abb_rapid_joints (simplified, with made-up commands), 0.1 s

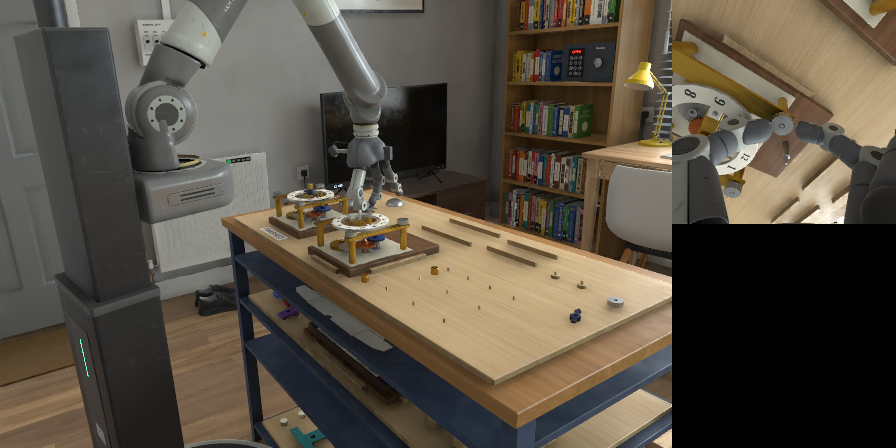R joints 14 30 3 118 -12 37 -38, 521 -95 108, 0 0 -100, 95 32 1, 24, tips 0 -25 157, 30 124 157, 0 22 160, -30 122 159. Torso joints 835. Base. Camera -375 -1000 461, 63 72 -30, 74 -67 -5
MoveAbsJ [14.4,29.9,3.2,118.0,-12.2,37.0,-37.7], v10, fine, tool0;
g_MoveTo 24.4;
Set_thumb [0.0,-25.3,157.5];
Set_index [30.3,124.4,157.3];
Set_middle [0.0,22.4,159.6];
Set_ring [-30.3,122.1,159.3];
Set_torso [834.7];
Set_base [0.0,0.0,0.0];

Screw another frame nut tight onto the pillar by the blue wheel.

g_MoveTo 20.2;
Set_thumb [0.0,-21.3,157.5];
Set_index [30.3,125.6,156.7];
Set_middle [0.0,18.4,159.6];
Set_ring [-30.3,125.1,157.3];
